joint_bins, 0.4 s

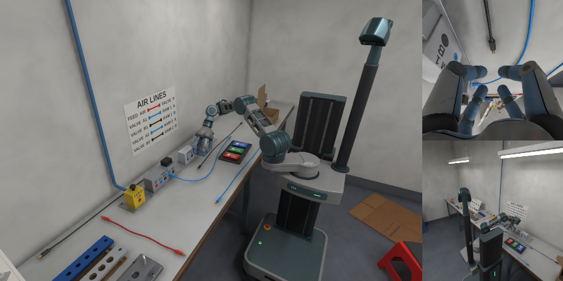R joints 59 58 53 68 -70 57 -102, 161 -573 106, 58 2 -81, 55 73 41, 34, tips 0 -27 158, 27 0 157, 0 27 158, -26 0 157. Torso joints 549. Base. Camera 1150 93 822, -76 -45 -47, -51 86 -1

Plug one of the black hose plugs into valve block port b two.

166 77 135 119 111 139 124 55 128 128 128 128 128 128 128 128 128 128 128 128 130 128 128 128
